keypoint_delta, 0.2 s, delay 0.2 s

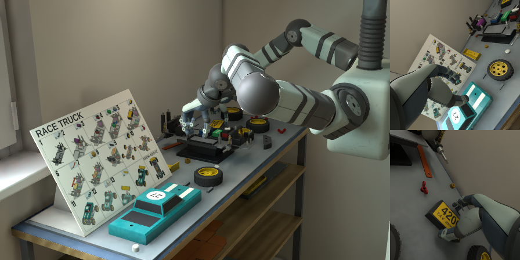R 69 728 2063, 0 100 -1, -96 0 27, 61, tips 12 2 105, 20 76 105, 5 76 105, -8 34 56. L -2 561 1505, 0 100 0, 76 0 -65, 41, tips 12 -13 104, 20 -66 105, 5 -66 105, -9 -33 55. Base. Camera 772, 0 35 94, 100 1 0

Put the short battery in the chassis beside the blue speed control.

R501510500503500499495499501t500500500m501500500r501500500 L500500499504500498497500504t500500500i500500500m500500500r500499499 B500500500
